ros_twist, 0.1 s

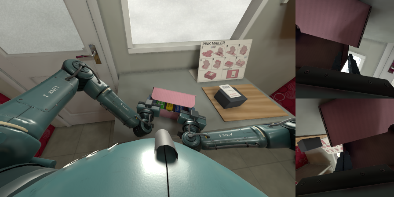R 445 -174 117, 96 -20 -18, 21 98 4, 1. L 480 30 119, 98 -11 -18, 10 99 -5, 21. Base. Head 7 49. Camera 107 10 533, 66 9 -75, 13 -99 0

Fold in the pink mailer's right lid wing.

right_twist: {linear: {x: 0.000, y: 0.000, z: 0.000}, angular: {x: 0.00, y: 0.00, z: 0.00}}
right_gripper: {position: 0.000}
left_twist: {linear: {x: -0.005, y: 0.002, z: -0.002}, angular: {x: 0.00, y: 0.00, z: 0.00}}
left_gripper: {position: 0.024}
cmd_vel: {linear: {x: 0.000, y: 0.000}, angular: {z: 0.00}}
head: {pan: 0.00, tilt: 0.00}
